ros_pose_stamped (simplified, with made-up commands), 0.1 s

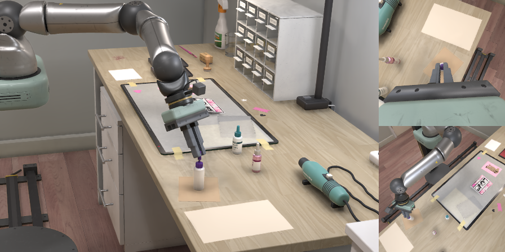R 456 -581 95, 25 -43 -87, -87 -49 -1, 7. Camera 18 -1928 742, 27 89 -38, 96 -28 2
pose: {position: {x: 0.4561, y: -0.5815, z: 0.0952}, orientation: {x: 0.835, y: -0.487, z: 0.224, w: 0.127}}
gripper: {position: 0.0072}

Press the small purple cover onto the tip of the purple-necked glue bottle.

pose: {position: {x: 0.4561, y: -0.5815, z: 0.0912}, orientation: {x: 0.835, y: -0.487, z: 0.223, w: 0.127}}
gripper: {position: 0.0000}
